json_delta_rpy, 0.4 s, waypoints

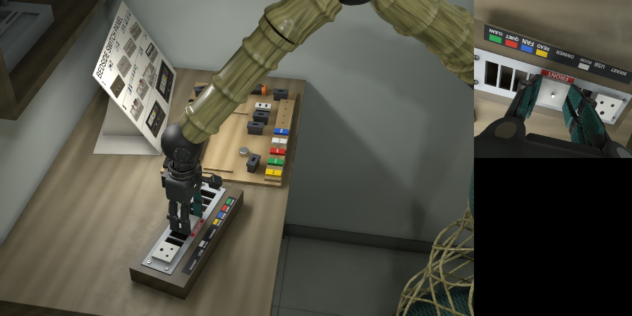R 810 -289 850, 1 -1 -100, 71 71 0, 48. Base. Camera 1052 649 1868, -28 -70 -65, -93 36 0

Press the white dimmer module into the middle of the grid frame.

{"arm": {"position": {"x": -0.1, "y": -0.2, "z": 2.6}, "grip": 0.52}}
